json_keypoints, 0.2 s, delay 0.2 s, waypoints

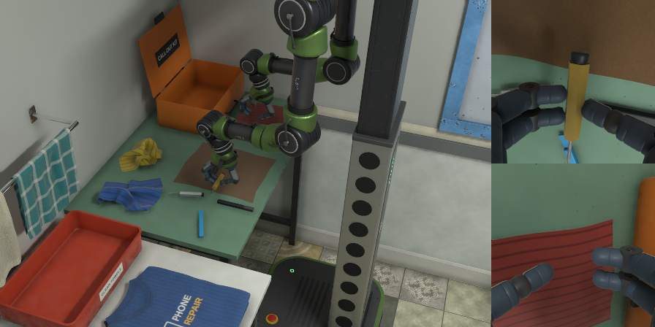R 381 -269 87, 27 0 -96, 96 1 27, 33, tips 0 -26 129, 12 25 131, -12 25 130. L 373 116 55, 24 1 -97, -97 0 -24, 12, tips 0 15 128, 12 -14 130, -12 -14 130. Base. Camera -278 1647 1401, 27 -75 -60, -94 -34 1
{"right": {"points": [348.4, -269.6, 202.8, 355.6, -269.6, 80.1, 406.9, -269.3, 94.7], "thumb": [0.0, -25.9, 129.2], "index": [11.5, 24.6, 130.7], "middle": [-11.5, 24.7, 130.3]}, "left": {"points": [344.6, 115.3, 171.6, 357.4, 116.1, 51.2, 388.5, 116.2, 58.7], "thumb": [0.0, 15.3, 128.0], "index": [11.5, -13.8, 130.4], "middle": [-11.5, -13.8, 130.5]}, "base": [0.0, 0.0, 0.000]}

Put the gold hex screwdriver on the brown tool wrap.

{"right": {"points": [348.8, -270.0, 202.9, 355.4, -269.7, 80.1, 406.9, -269.5, 94.5], "thumb": [0.0, -25.9, 129.1], "index": [11.5, 24.7, 130.6], "middle": [-11.5, 24.7, 130.2]}, "left": {"points": [367.3, 53.4, 172.8, 382.9, 53.1, 53.4, 402.4, 53.2, 57.6], "thumb": [0.0, 13.2, 127.2], "index": [11.5, -11.4, 129.5], "middle": [-11.5, -12.2, 129.3]}, "base": [-0.4, 0.4, 0.000]}
